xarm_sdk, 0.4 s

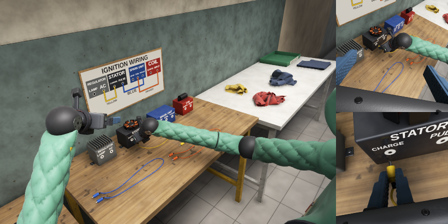R 1046 18 62, 65 12 -75, 18 -98 0, 13. L 758 269 436, 60 -66 -46, -75 -66 -3, 110. Camera 35 482 830, 72 -50 -47, -59 -80 -6
right.set_servo_cartesian([1046.2, 18.1, 61.6, 179.8, -41.5, 10.4])
right.set_gripper_position(98)
left.set_servo_cartesian([758.2, 269.0, 436.2, -175.7, -62.7, -52.8])
left.set_gripper_position(850)

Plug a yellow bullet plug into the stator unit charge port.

right.set_servo_cartesian([1046.8, 16.7, 61.7, 179.8, -41.5, 10.3])
right.set_gripper_position(3)
left.set_servo_cartesian([758.3, 268.8, 436.2, -175.5, -62.7, -53.0])
